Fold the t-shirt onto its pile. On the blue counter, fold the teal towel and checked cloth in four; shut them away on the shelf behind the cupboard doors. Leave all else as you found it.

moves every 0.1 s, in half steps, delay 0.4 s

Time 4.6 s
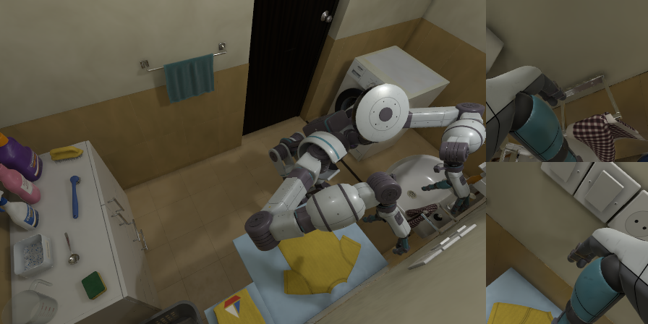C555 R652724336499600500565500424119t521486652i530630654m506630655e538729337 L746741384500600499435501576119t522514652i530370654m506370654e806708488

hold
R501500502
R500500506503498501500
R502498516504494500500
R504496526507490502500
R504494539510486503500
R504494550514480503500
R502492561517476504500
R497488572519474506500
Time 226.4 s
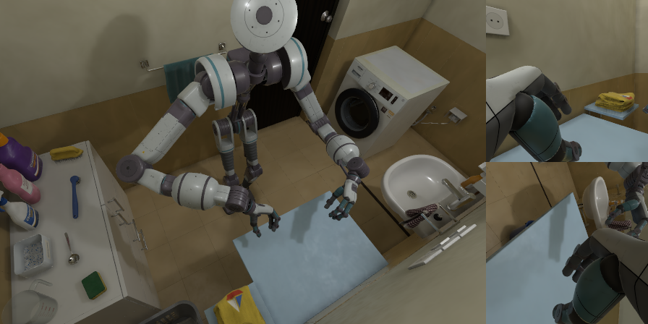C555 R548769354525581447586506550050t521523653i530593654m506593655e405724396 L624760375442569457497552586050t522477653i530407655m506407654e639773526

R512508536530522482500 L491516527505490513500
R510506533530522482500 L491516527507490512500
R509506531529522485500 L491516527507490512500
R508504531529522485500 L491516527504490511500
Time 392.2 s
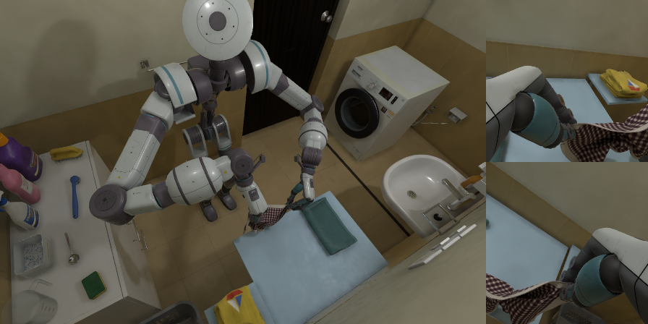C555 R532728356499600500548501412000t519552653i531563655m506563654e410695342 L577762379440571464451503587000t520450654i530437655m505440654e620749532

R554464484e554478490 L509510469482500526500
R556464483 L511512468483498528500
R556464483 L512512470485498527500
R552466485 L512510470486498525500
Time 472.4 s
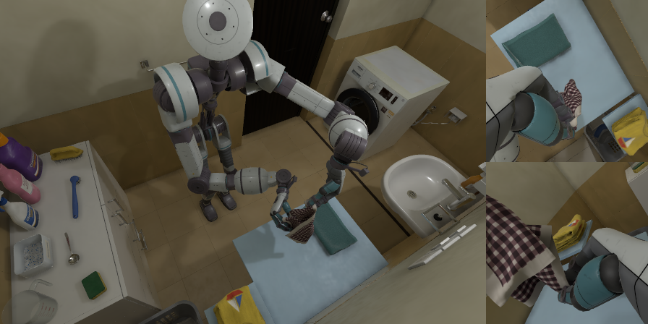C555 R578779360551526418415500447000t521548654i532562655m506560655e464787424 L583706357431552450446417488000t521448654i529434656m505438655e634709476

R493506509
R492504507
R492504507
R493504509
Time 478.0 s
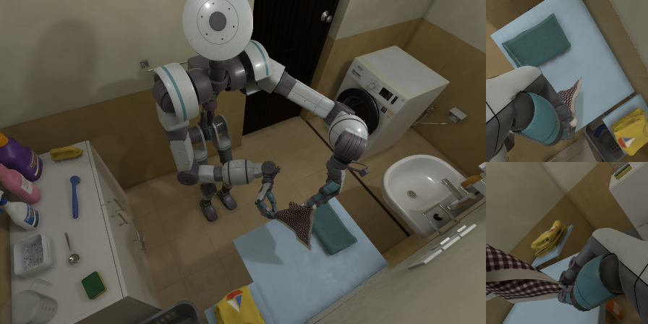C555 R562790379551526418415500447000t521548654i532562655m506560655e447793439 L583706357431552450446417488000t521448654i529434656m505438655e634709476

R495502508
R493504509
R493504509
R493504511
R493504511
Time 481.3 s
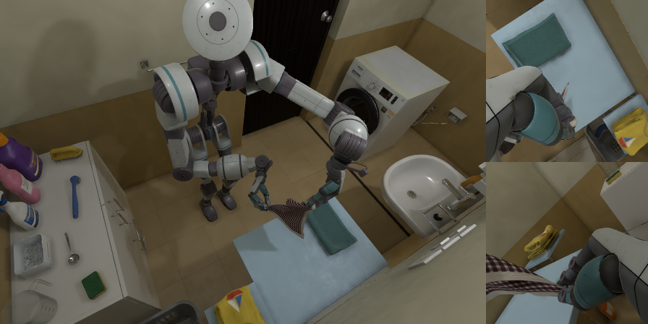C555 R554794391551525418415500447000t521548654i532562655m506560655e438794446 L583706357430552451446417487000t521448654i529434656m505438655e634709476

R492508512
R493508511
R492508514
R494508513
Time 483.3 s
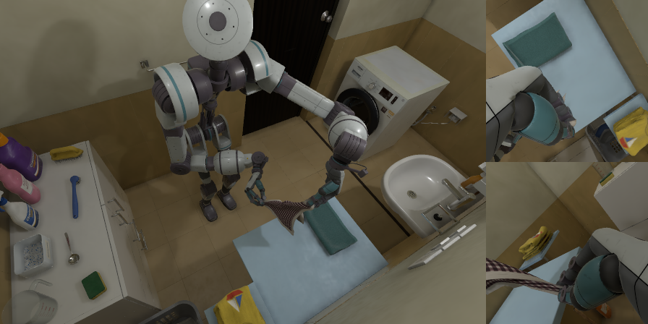C555 R549797399551525418415501448000t521548654i532562655m506560654e433795457 L583707357430553451446417487000t521447653i529432656m505438655e634709476

hold
hold
hold
hold
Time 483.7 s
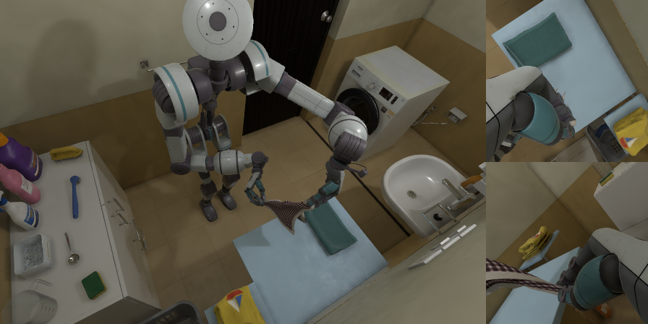C555 R549797399551525418415501448000t521548654i532562655m506560654e433795457 L583707357430553451446417487000t521447653i529432656m505438655e634709476

hold
hold
hold
R494492485504492509500 L507496502493500498500
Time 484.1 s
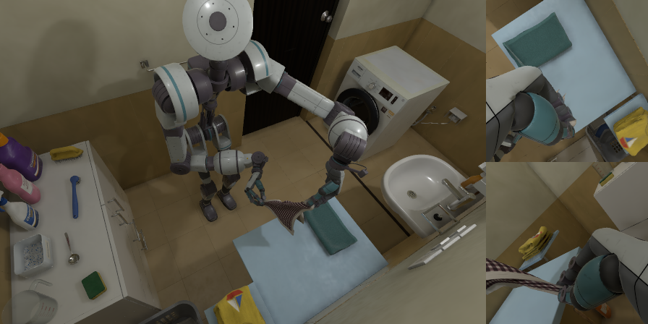C555 R549797399551525418415501448000t522548654i532562655m506560654e433795457 L583707357430553451446417487000t521447653i529432656m505438655e634709476

R493476464505486518500 L512500504488504496500
R492466452506482521500 L515502505485506495500
R494464451505482519500e469494446 L512506504487506494500
R494462449505482519500e469492441 L511510507487506494500
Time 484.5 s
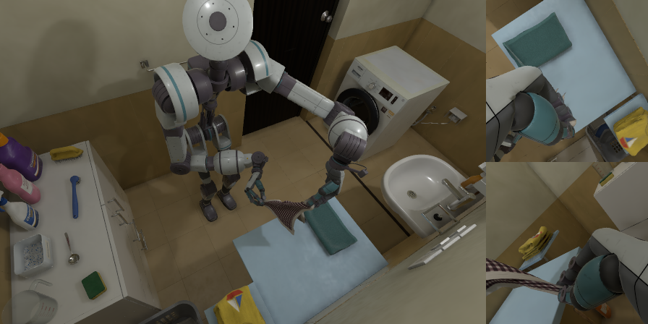C555 R549797399551525418415501448000t522548654i532562655m506560654e433795457 L583707357430553451446417487000t521447653i529432656m505438655e634709476

R495462448505482519500e472492442 L512512508487506494500
R495462448506480521500e475490445 L510512509488506496500
R496460450505480519500e479490444 L510512509488506496500
R495458448505482519500e480486441 L511512507487506494500
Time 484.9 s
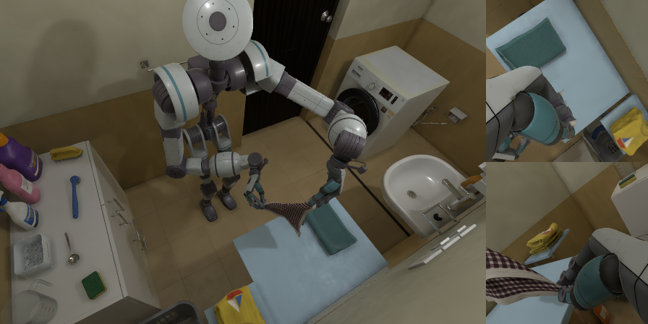C555 R548791391556535425422492438000t521549654i532562655m506560654e428794449 L585708358430551450443418495000t521447654i529433656m505438655e635711481

R495458448505482519500e484484440 L511514507487506494500
R494458451505482519500e486482439 L514516508487506494500
R493460453506482521500 L514522510487506494500
R494456455506482521500 L515526511485508495500
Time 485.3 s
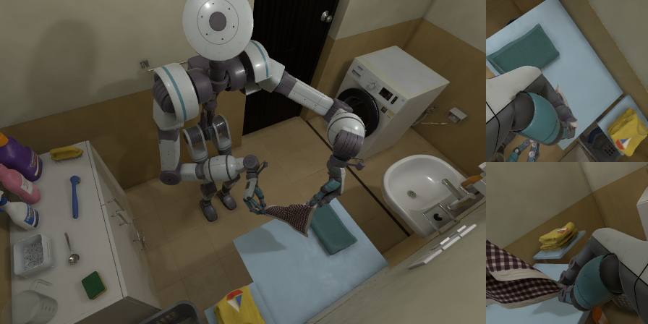C555 R547783381560546434432484428000t521549654i532563655m506560654e423792437 L588710360430549448440420505000t521447654i529433656m505438655e636714487

R493452453506480521500 L517526511485510493500
R492454456506480521500e486472430 L518532513484510491500
R492454456506480521500e489470427 L518534513482510492500
R490452457506480521500e492468428 L520536514482510492500
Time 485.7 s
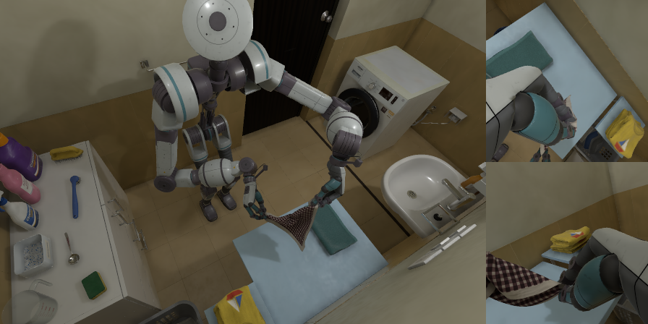C555 R546775371560557444445478419000t521549654i532563655m506560654e420789425 L590714361430548447437424515000t521447654i529433656m505438655e637717494

R491454459506480521500e493468432 L520540514482510492500
R491452459506480521500e497464430 L522538513479510491500
R491452459509480522500e499460430 L522540513479510491500
R491452459509480522500e502458431 L520540514482510492500
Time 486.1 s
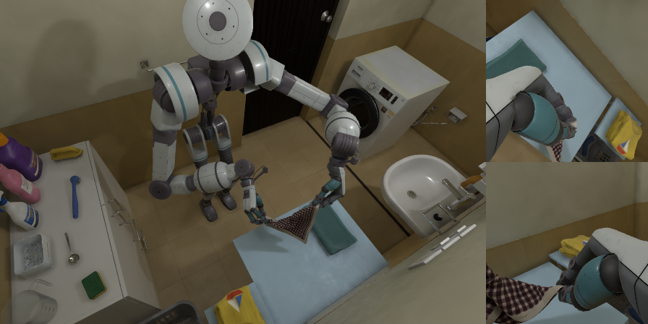C555 R545766362558568454461474412000t521549654i532563655m506560654e418784411 L594719363429546447434430528000t521447654i529433656m505438655e637720504

R491450459506480521500e502454433 L520538514482510492500
R492454462506480521500e505456434 L519540512482510492500
R495452464506480521500e510454436 L517538511479510491500
R499452468508480521500e518454440 L512540508479510491500
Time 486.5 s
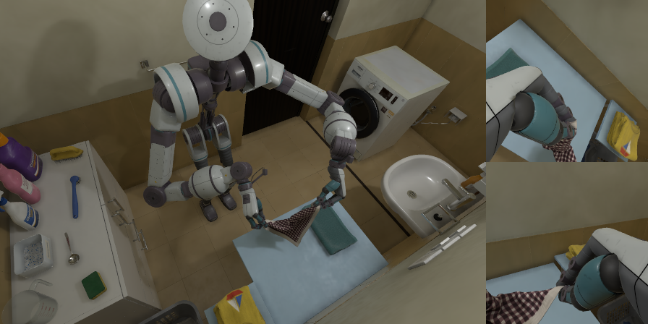C555 R543757355552578466478473406000t521550653i532563655m506560654e417776397 L598728366428544447432440542000t521447653i529433656m505438655e636724515

R505450473508482521500e524454444 L507542506482510492500
R509450479505482519500e533456447 L501544502482510492500
R516450485505482519500e540458448 L496544500482510492500
R522454490505484518500e550462451 L490548495482510492500
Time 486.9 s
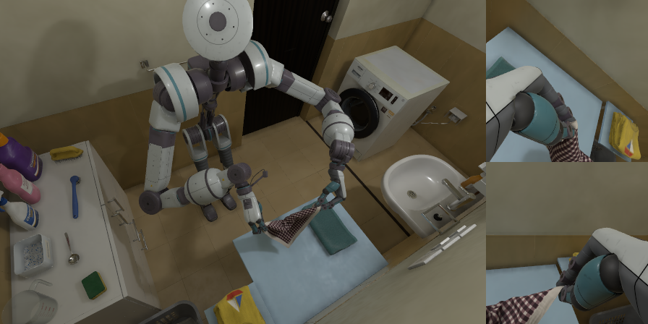C555 R541748347544587476496475403000t521550653i532563655m506560654e419767383 L602735369427542447432450554000t521447653i529433656m505438655e634727524

R528448494506484517500e558460455 L485544493479510491500
R529450498506484517500e559458458 L482546492479510491500
R530448501506484517500 L479546491481510490500
R530452501504486516500 L479548491482510492500
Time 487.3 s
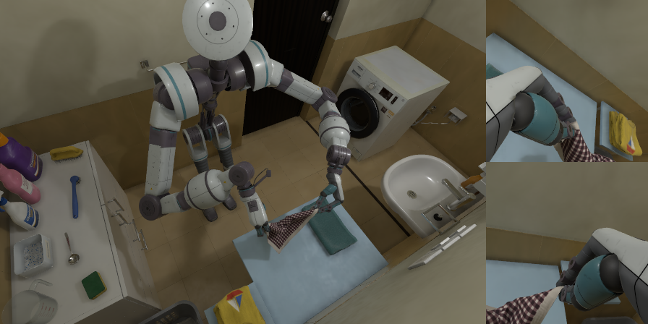C555 R542738343533593484512479403000t521550653i532563655m506560654e425758372 L602744369425540447434462565000t521447653i529433656m505438655e632731529

R532450501504486516500 L477546490482510492500
R533450502504484516500e560448467 L479548489482508492500
R533450502506484517500e549434460 L479546489481510490500
R533452502506486517500e539422457 L479548491481510490500
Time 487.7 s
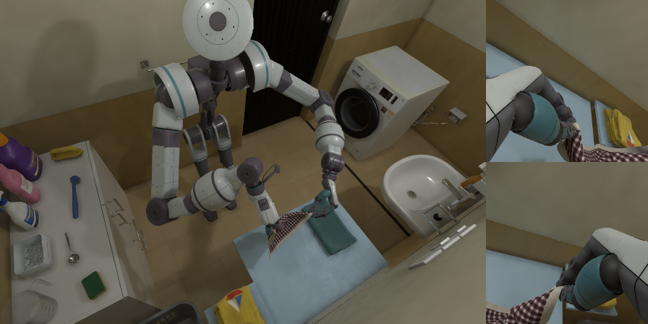C555 R548728343523597491525485404000t520550653i532563655m506560654e437750363 L598753367424539448437477574000t521447653i529433656m505438655e629737530

R532450501506486515500e538420460 L479546489482510492500
R530452501506484515500e532416460 L477548490482510492500
R528454500506486515500e526416462 L479544491482510492500
R519468499504492509500e515440477 L487526494487506494500
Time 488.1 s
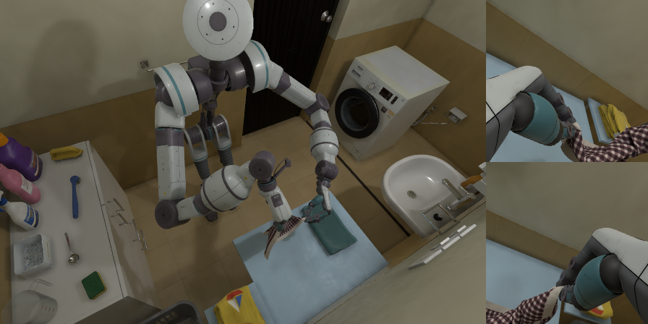C555 R554718344512599496537492407000t520550653i532563655m506561654e449739356 L594763365423537448442491581000t521447653i529433656m505438655e625742529

Re505478492 L495510498
hold
R498500501
hold
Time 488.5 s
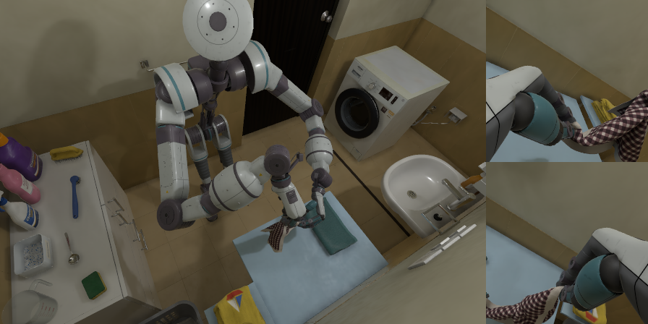C555 R560708345501600500547499412000t520550653i532562655m506561654e456722348 L589773363421535450448505585000t521447653i529433656m505438655e618752526

Lt503475489i499520492m501508495
Lt502491495i500506496m501497497
Lt501513499i501490499m500484500
Lt501519500i501483499m501480500
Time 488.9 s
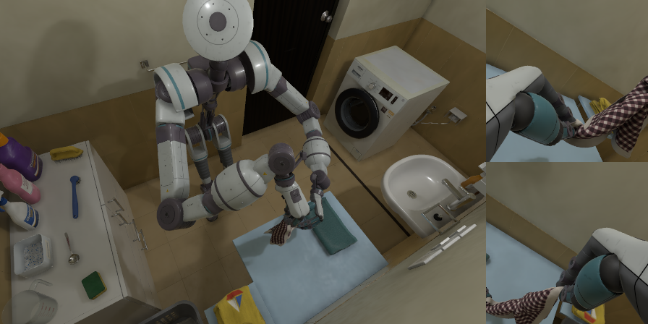C555 R561707345499600501548501412000t520550653i532562655m505561654e457719347 L589774363421535449448507585000t521447653i529433656m505438655e616754526

Lt501524501i500484499m500481500
Lt500515501i500488500m500490500
Lt500505500i500496500
hold
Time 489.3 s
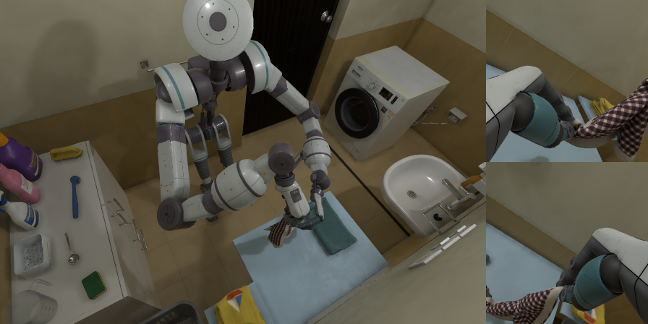C555 R561706345500600501548501412000t520550653i532562655m506561654e457719347 L589774363421535449448507585000t521448652i530432655m506434654e616754526

Li500501500
hold
Lm500501500
hold
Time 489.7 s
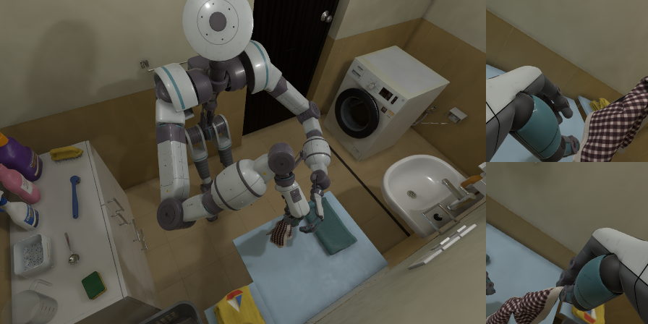C555 R561706345500600501548501412000t520550653i532562655m505561654e457719347 L589774363421535449448507585034t521470653i530415654m506415654e616754526

L503498503
L512496508502500499500
L520492514502502499500
R500500500 L523492517e509484514
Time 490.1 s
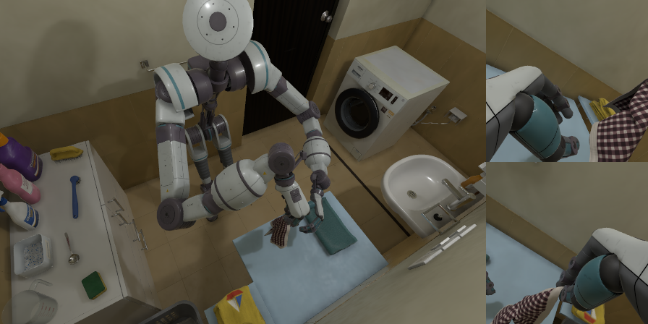C555 R561706345500600501548501412000t520550653i532562655m505561654e457719347 L589774363421535449448507585033t521468653i530416654m506415655e616754526

L523494517502502499500e509486514
L525490516
L518494513
hold
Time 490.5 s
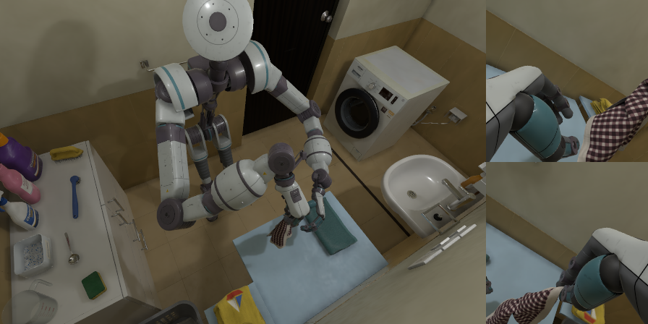C555 R561706345500600501548501412000t520550653i532562655m505561654e457719347 L591773364421536450449507586032t521468653i530416654m506416654e617753527

L503498501
hold
hold
hold
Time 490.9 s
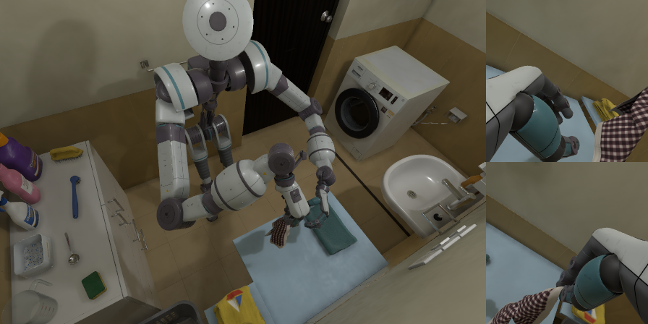C555 R561707345500600501548501412000t520550653i532562655m506561654e456719347 L596772368421536451449506586032t521468653i530416654m506416654e618751530

hold
hold
hold
hold
